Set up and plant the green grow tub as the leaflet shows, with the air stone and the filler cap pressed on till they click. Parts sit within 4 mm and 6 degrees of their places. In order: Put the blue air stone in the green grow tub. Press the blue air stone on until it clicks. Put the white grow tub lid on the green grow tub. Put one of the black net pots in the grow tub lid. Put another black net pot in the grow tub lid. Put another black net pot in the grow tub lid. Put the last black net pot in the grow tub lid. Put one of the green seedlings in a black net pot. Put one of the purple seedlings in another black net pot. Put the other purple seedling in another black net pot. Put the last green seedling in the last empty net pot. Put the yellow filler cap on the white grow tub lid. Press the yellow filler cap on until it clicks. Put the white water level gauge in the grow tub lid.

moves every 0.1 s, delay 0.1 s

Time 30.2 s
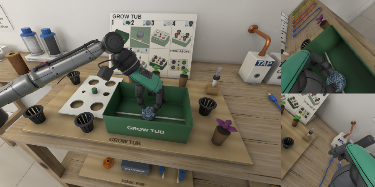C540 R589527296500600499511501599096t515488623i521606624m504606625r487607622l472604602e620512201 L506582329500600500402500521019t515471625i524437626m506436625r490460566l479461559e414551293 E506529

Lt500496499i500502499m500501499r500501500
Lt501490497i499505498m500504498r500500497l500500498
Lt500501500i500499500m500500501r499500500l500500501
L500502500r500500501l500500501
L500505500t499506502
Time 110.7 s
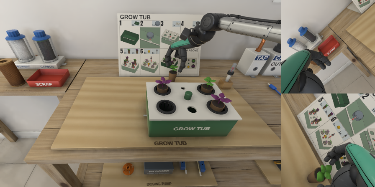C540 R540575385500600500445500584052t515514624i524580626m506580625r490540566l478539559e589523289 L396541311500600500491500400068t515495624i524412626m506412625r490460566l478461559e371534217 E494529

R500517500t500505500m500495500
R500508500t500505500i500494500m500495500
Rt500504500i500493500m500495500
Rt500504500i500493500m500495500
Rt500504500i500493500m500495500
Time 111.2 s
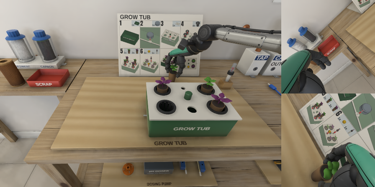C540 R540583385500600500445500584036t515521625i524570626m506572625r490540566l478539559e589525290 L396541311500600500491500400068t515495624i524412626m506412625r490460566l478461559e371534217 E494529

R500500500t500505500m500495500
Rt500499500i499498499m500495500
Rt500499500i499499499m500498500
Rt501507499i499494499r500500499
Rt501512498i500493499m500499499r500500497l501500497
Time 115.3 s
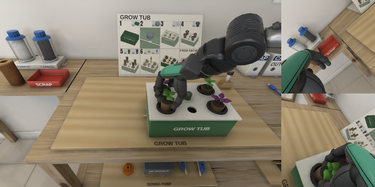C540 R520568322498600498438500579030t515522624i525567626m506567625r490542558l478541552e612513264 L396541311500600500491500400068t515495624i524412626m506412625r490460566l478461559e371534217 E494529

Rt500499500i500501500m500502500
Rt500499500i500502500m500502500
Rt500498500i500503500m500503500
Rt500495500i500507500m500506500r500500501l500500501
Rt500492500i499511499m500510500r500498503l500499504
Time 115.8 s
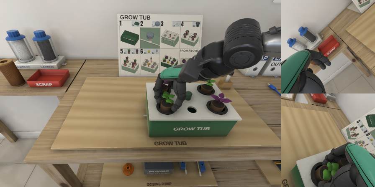C540 R520570322498600498438500579035t514520625i525569626m507570625r490542558l478541552e612514264 L396541311500600500491500400068t515495624i524412626m506412625r490460566l478461559e371534217 E494529

Rt501495500m500508500r500497504l500499503
Rt501498500r500499505l500500503
R500499499i499501500r500500504l500500503
R500490499r500501503l500500502
R500479500t500503500i500498500m500498500r500500503l501499503
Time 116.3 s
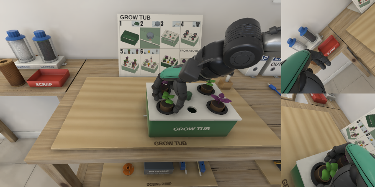C540 R520570322498600498438500579051t515514625i524580625m507580625r490540563l478540557e612513264 L396541311500600500491500400068t515495624i524412626m506412625r490460566l478461559e371534217 E494529

R500466503500495500500t500505500r500500501l501499501
R500456505500490500500t500502500r500500501l501499501e497494500
R499454511500486500500i500499500e494495505
R498459517500484500500
R496469525500483500500
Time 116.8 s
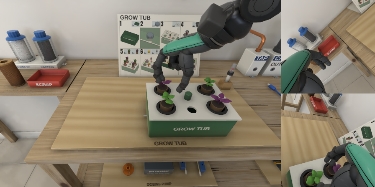C540 R520552324498600498429500570046t515517625i524578625m507578625r491540566l479539559e611510264 L396541311499600500491500400068t515495624i524412626m506412625r490460566l478461559e371534217 E494529

R495479532500483500500
R495492537501483500500
R496502539501482500500
R496512538501482500500
R496518537501482500500
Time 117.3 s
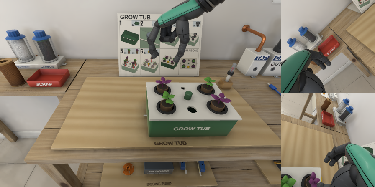C540 R518543341499600498410500544046t515516625i524578625m507578625r491540566l479539559e600509276 L396541311499600500491500400068t515495624i524412626m506412625r490460566l478461559e371534217 E494529

R496526534502482500500
R496533530502482500500
R497540523501483500500
R498544516501485500500
R500538508501490500500
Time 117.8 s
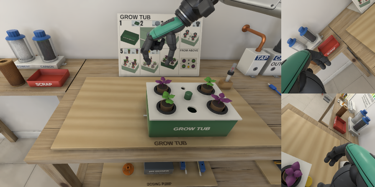C540 R516555357499600499401500515046t515516625i524578625m507578625r491540566l479539559e586518289 L396541311499600500491500400068t515495624i524412626m506412625r490460566l478461559e371534217 E494529

R500526503
R500513500501499500500
hold
hold
hold
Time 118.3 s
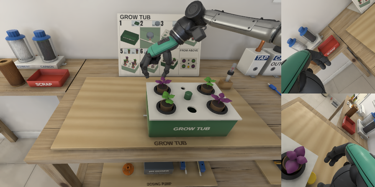C540 R516570360499600499400499503046t515516625i524578625m507578625r491540566l479539559e583524292 L396541311499600500491500400068t515495624i524412626m506412625r490460566l478461559e371534217 E494529

hold
hold
R501499500
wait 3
R500509499
R500519498
R500527498500500499500e502506500
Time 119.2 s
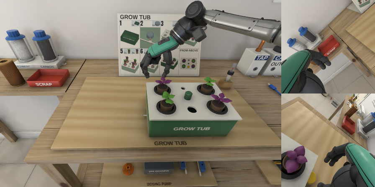C540 R516571360500600500400500503046t515516625i524578625m507578625r491540566l479539559e584524292 L396541311500600500491500400068t515495624i524412626m506412625r490460566l478461559e371534217 E494529

R500531499e500503500
R500531499e499503501
R500528500t500503500i500497500m500497500e498503501
R500522500t500505500i500495500m500495500e498500500
R500516500i500495500m500495500e497499501
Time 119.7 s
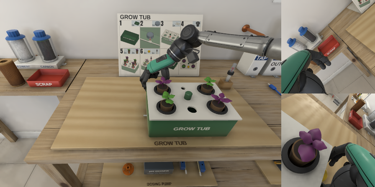C540 R516587359501600499400501502045t515517625i524577625m507577625r491540566l479539559e584526292 L396541311500600500491500400068t515495624i524412626m506412625r490460566l478461559e371534217 E494529

R500508500501500500500t500505500i500495500m500495500
R500502500t500504500i500495500m500495500
Rt500504500i500495500m500495500
Rt500501500i500495500m500495500
Rt500503499i500499499m500499499
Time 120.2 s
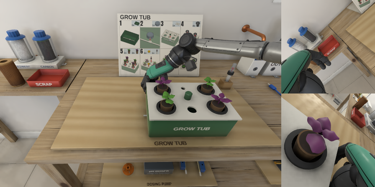C540 R516591360501600500400501503032t515523625i524569626m507569626r491540566l479539559e583526293 L396541311500600500491500400068t515495624i524412626m506412625r490460566l478461559e371534217 E494529

Rt500508498i499498499m500498499r500501498l500501499
Rt501511498i499498499m500498499r500500497l500500497
Ri499496499m500496498
R500498500r499500497l501500497
R500491500t500508498r499500497
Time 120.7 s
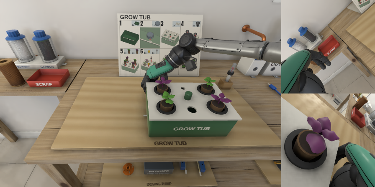C540 R516591359501600500400501503030t515524624i524569625m507569625r491540563l479539557e583526293 L396541311500600500491500400068t515495624i524412626m506412625r490460566l478461559e371534217 E494529

R500482499m499496499r500500497l501501498
R500470499r500500497l500500498
R500460499
R500453499m500496499r500501497l500500498
R500451498e498485497
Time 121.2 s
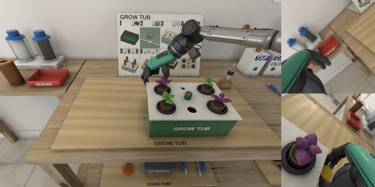C540 R516580359500600500400500503030t515524624i523569625m506569625r490540559l479539554e583521291 L396541311500600500491500400068t515495624i524412626m506412625r490460566l478461559e371534217 E494529

R502452495499504500500e505485492
R506456489499509500500r500501499l500501499
R512465480500513500500
R517476472500514500500
R520487467500516499500r499501499l500501499
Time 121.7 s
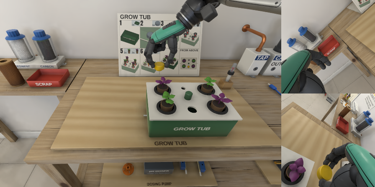C540 R519556355500600500401500514030t515524624i523569625m506569625r490541557l478540552e589512285 L396541311500600500491500400068t515495624i524412626m506412625r490460566l478461559e371534217 E494529

R521495464500517499500
R522501463500517500500
R522503463499517500500
R522506462499517500500
R522509462499517500500
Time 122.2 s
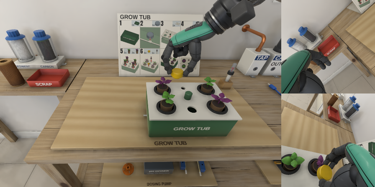C540 R529553338501600501409500541030t515524624i523569625m506569625r490542556l478541551e609509266 L396541311500600500491500400068t515495624i524412626m506412625r490460566l478461559e371534217 E494529

R520516465499515500500
R517522470499513499500
R511523481499509499500
R505519492
R501511498500501499500
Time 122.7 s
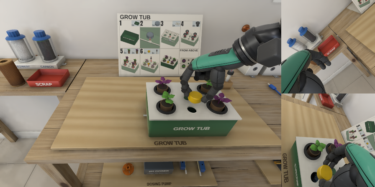C540 R539562319500600500424500565030t515524624i523569625m506569625r490542556l478541551e621520250 L396541311500600500491500400068t515495624i524412626m506412625r490460566l478461559e371534217 E494529

hold
hold
hold
R501502500
R500504500499500501500
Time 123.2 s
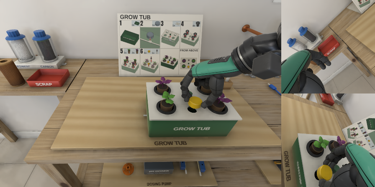C540 R539565319501600500425501566030t515524624i523569625m506569625r490542556l478541551e622521249 L396541311500600500491500400068t515495624i524412626m506412625r490460566l478461559e371534217 E494529

R500505500
R500505500
R500505499
R500504499
R500504500
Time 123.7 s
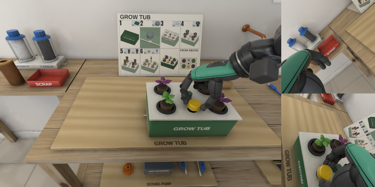C540 R539568319500600499425501566030t515524624i523569625m506569625r490542556l478541551e622522249 L396541311499600500491500400068t515495624i524412626m506412625r490460566l478461559e371534217 E494529

R500505500t501506499m500497499r500501500
R500505500t500502500i500499500m500499500
R500503500t500499500i500501500m500501500r500499500
Rt500499500i500501500m500501500r500499500
Rt500498500i500502500m500502500
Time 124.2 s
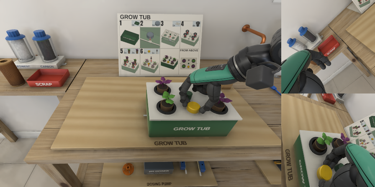C540 R539570319500600499425501566031t515523624i524569625m506569625r490542556l478541551e622522249 L396541311500600500491500400068t515495624i524412626m506412625r490460566l478461559e371534217 E494529

Rt500498500i500503500m500503500
Rt500497500i500504500m500504500
R500500500t500497500m500504500r500500503l500500502
Ri500502500r500499503l500499503
R500499500r500499507l501498506
R500495500l501499503
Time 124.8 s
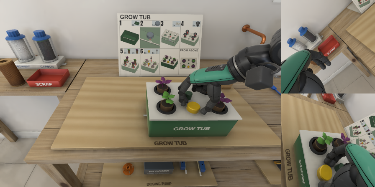C540 R539570319500600499425501566041t515519624i524575625m506575625r490541559l478541553e622522249 L396541311500600500491500400068t515495624i524412626m506412625r490460566l478461559e371534217 E494529

R500490500t500503500i500498500m500497500r500500506l501499505
R500488499t500509500i500492500m500492500
R500489499t500512500i500489500m500488500r500500502
R500492500t500511500i500489500m500489500l500500501
Rt501507498i500497499m500496498
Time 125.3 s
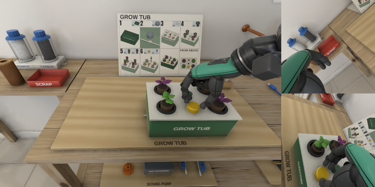C540 R539566318500600499425501566026t515526624i524568625m506568625r490541566l479539559e622521249 L396541311500600500491500400068t515495624i524412626m506412625r490460566l478461559e371534217 E494529

Rt500499500i500499500m500499500
Rt500499500i500499500m500499500
Rt501512496i499492498m500493498r500500498l500500499
Rt500500501i500499500m500499500r500499500l501500500
Rt500502500i500499500m500499500
R500501500t501510497i499495499m500495499r500500498l500500498
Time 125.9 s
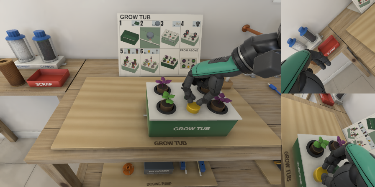C540 R539565319500600499425501566006t516538622i523559624m506559624r490540565l479539559e622521249 L396541311500600500491500400068t515495624i524412626m506412625r490460566l478461559e371534217 E494529

R500503500t500501500i500501500m500500501r500501500l500500501
R500505500t501507498i500497499m500497499r500501499l500500499
R500506500t499491503i501504502m500504502r500500502l500500501
R500507500t499493502m500503501
R500507500l500500501
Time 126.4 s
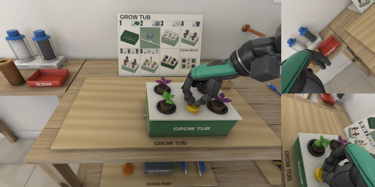C540 R539567319500600499425501566002t516541622i523558624m506557624r490541565l479539559e622521249 L396541311500600500491500400068t515495624i524412626m506412625r490460566l478461559e371534217 E494529

R501509500t499493502
R501509500499500499500t499493502i501505501m500502501
Rt499493502m501503501
Rt499492502i501506501
Rt499491503i501506502
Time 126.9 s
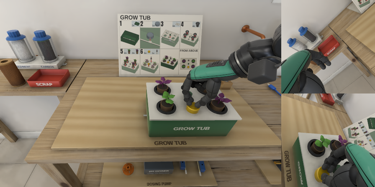C540 R539568319501600500425500566006t516537623i523558624m506559625r490540566l478539559e622521250 L396541311500600500491500400068t515495624i524412626m506412625r490460566l478461559e371534217 E494529

Rt499490503i501506502
R501505499t499489503i501506502m500503502
R501500499t499485502i501509501m500505501
R501496500t499478501i501516501m500512501
R501493500t500481500i500514500m499519500
R500494499t500491499
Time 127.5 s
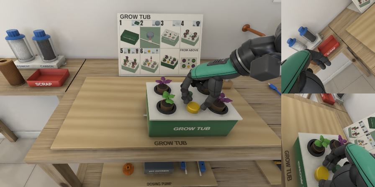C540 R539566319501600499425501566035t515520625i524571626m507569626r490540566l478539560e622521249 L396541311499600500491500400068t515495624i524412626m506412625r490460566l478461559e371534217 E494529

Rt500499499m500506499
Rm500499500
hold
Rt500501500
Ri500499500
R500499500
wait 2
R500501500
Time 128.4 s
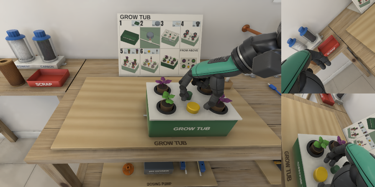C540 R539565319501600499425501566045t515517624i524577626m506577626r490540566l478539560e622520249 L396541311500600500491500400068t515495624i524412626m506412625r490460566l478461559e371534217 E494529

R500505500
R500509500t500503500i500496500m500497500
R500511500t500505500i500493500m500495500
R500510500i500493500m500495500
R500506500t500504500i500493500m500494500
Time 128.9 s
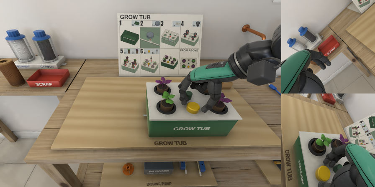C540 R539569319501600499425501566037t515520624i524571626m506573626r490540566l478539560e622521250 L396541311499600500491500400068t515495624i524412626m506412625r490460566l478461559e371534217 E494529

Rt500504500i500493500m500494500
Rt500504500i500498499m500494500
R501500499t501500500i499496499m500499500
Rt501505499i499495499m500498499r500500499l500500499
Rr500500497l501500498
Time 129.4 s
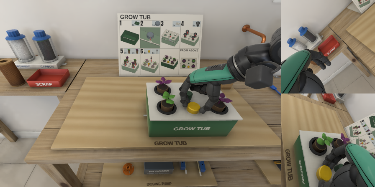C540 R539570319501600499425501566031t515522625i524568626m506569626r490540566l478539559e622521249 L396541311500600500491500400068t515495624i524412626m506412625r490460566l478461559e371534217 E494529

Rt500504499l501500497
Rr500500497
R500499500l500501498e501504501
R501498500r500501498e500503501
R501497500
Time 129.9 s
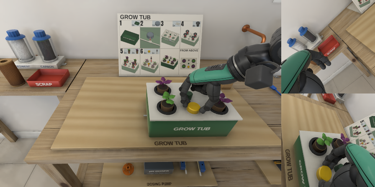C540 R539570319501600499425501566030t515522624i524567626m506568626r490540562l479540556e622522250 L396541311500600500491500400068t515495624i524412626m506412625r490460566l478461559e371534217 E494529

R500496500
hold
hold
hold
R500500499
R500502499t500504499i499497499m500499499
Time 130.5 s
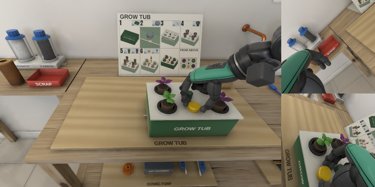C540 R539569319501600499425501566030t515522624i524567626m506568626r490541561l479540556e622522250 L396541311500600500491500400068t515495624i524412626m506412625r490460566l478461559e371534217 E494529

R500503500t500501500i500499500m500499500
R500502500t500499500i500501500m500501500
Rt500499500i500502500m500502500
Rt500498500i500502500m500503500
Rt500498500i500503500m500503500
Rt500495500i500506500m500506500r500500501l500500501
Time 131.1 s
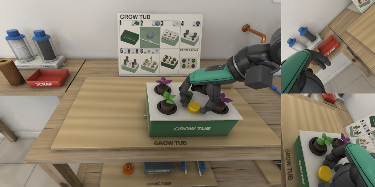C540 R539570319501600499425501566035t515520624i524569626m506570625r490541561l479540556e622522250 L396541311500600500491500400068t515495624i524412626m506412625r490460566l478461559e371534217 E494529

Rt500497500i500507499r500500502l500500502
Rt501500500r500499503
R500498500i500502500r500500502l500500502
R501490500500501500500t500501500r500500502
R503481502500502500500t500503500i500497500m500497500r500500502l500499502
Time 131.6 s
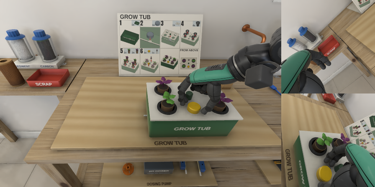C540 R539570319501600499425501566043t515518624i524576625m506576625r490540564l478540558e622522250 L396541311500600500491500400068t515495624i524412626m506412625r490460566l478461559e371534217 E494529

R507472507500503500500i499498500m500498500
R513468513500505500500t500505499i499497499m500498499r500500499l501500499
R521471521500507500500t500501500i500499500m500499500r499500500l501500500
R528479528500508500500t500503500i500497500m500498500r500500499l500500499
R533488534500510500500t500500501i500499500r500500501l500500501
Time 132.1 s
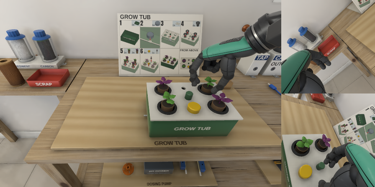C540 R546555326501600499431501573036t515522624i524573625m506573625r490540565l479539559e621519249 L396541311500600500491500400068t515495624i524412626m506412625r490460566l478461559e371534217 E494529

R536495536500511500500t500503500i500498500r501500500
R537501537501511500500t500499500i501500500r500500501
R537504537501512500500i500501500
R536505537501512500500i500501500e496499510
R536506537501512500500
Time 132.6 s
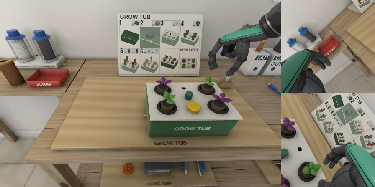C540 R566555345500600499448501585035t515522624i524572625m506572625r490540566l479539559e620517252 L396541311499600500491500400068t515495624i524412626m506412625r490460566l478461559e371534217 E494529

R536506537501512499500
R537507537500512499500
R536506538501511500500
R536506537501510500500
R535506536501509500500
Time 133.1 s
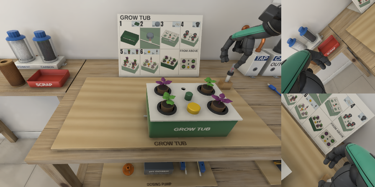C540 R586558365500600499467501594035t515522624i524572625m506572625r490540566l479539560e615515260 L396541311499600500491500400068t515495624i524412626m506412625r490460566l478461559e371534217 E494529

R532505533501508500500
R525504526501506499500
R517503518501503499500
R509502509
R503500503501501500500
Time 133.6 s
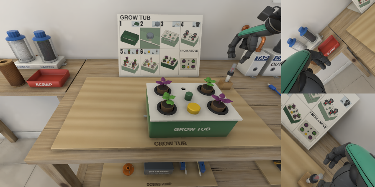C540 R599561378500600499476501597035t515522624i524572625m506572625r490540566l479539560e608515271 L396541311499600500491500400068t515495624i524412626m506412625r490460566l478461559e371534217 E494529

hold
hold
R500507497
R500514495
R501521495
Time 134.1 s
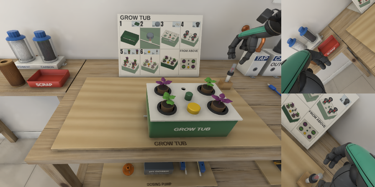C540 R599563378500600500477500597035t515522624i524572625m506572625r490540566l479539560e608515271 L396541312500600500491500400068t515495624i524412626m506412625r490460566l478461559e371534217 E494529

R501524497
R500524499
R500520500t500502500i500497500m500498500
R500515500t500505500i500495500m500495500
R500512499i500495500
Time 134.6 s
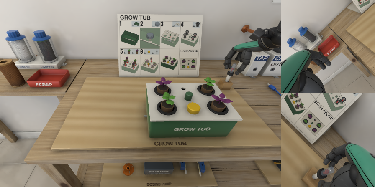C540 R600574377500600500477500597033t515523624i524571625m506570625r490540566l479539560e610519270 L396541312500600500491500400068t515495624i524412626m506412625r490460566l478461559e371534217 E494529

R500507499t500504500i500495500m500495500
Rt500504500i500495500m500495500
Rt500504500i500495500m500495500
Rt500504500i500495500m500495500
Rt500499500i500494500m500495500
